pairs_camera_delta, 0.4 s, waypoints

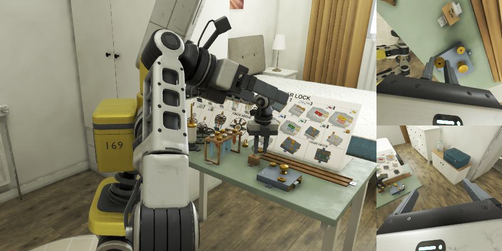R 142 -56 619, 89 32 33, 31 11 -94, 110. L 288 99 1297, -1 94 35, 100 -1 4, 24. Base. Camera 652, 0 -94 -34

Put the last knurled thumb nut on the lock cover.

R: position x=+0 y=+0 z=+0 | L: position x=+11 y=+59 z=-30 rotation rx=-0.1 ry=-13.5 rz=-5.0 grip=-9 | base forward=+0 left=+0 turn_left=+0.0
